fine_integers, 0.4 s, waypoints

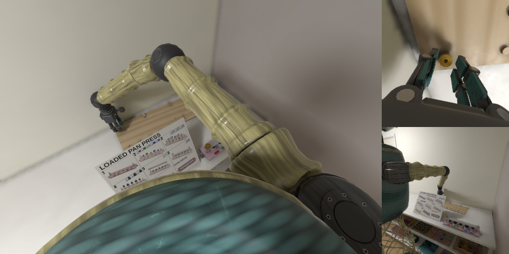R 816 203 57, 1 0 -100, -98 20 -1, 36. Base. Head -20 54. Camera 119 -26 854, 55 -20 -81, -34 -94 0
81641,20329,5706,-19783,24323,-105,3638,0,0,0,-3514,9480

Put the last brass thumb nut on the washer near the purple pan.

81605,20286,3664,-19854,24422,-58,3639,2,0,4,-3527,9471
